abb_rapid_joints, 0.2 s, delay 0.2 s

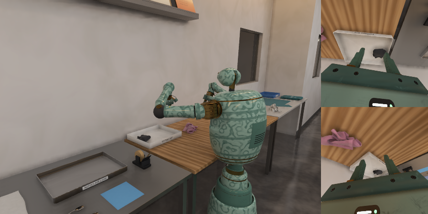R joints 74 48 -45 113 131 -123 33, 470 -194 283, 14 34 -93, -93 37 -1, 54. L joints 88 44 -58 104 134 -142 109, 512 237 301, 21 0 -98, 0 100 0, 56. Torso joints 323. Base. Camera -738 1227 706, 78 -59 -22, -60 -80 -1
T_ROB_R: MoveAbsJ [74.3,48.0,-45.3,112.9,131.4,-122.9,33.1], vmax, fine, tool0;
T_ROB_R: g_MoveTo 53.7;
T_ROB_L: MoveAbsJ [88.2,44.1,-58.0,104.5,133.8,-141.6,109.0], vmax, fine, tool0;
T_ROB_L: g_MoveTo 55.7;
Set_torso [323.5];
Set_base [0.0,0.0,0.0];

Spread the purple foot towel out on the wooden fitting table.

T_ROB_R: MoveAbsJ [74.3,48.1,-45.3,113.2,131.4,-122.8,33.2], vmax, fine, tool0;
T_ROB_L: MoveAbsJ [88.2,44.2,-58.0,104.7,133.9,-141.5,109.2], vmax, fine, tool0;
Set_base [-54.8,4.8,2.2];
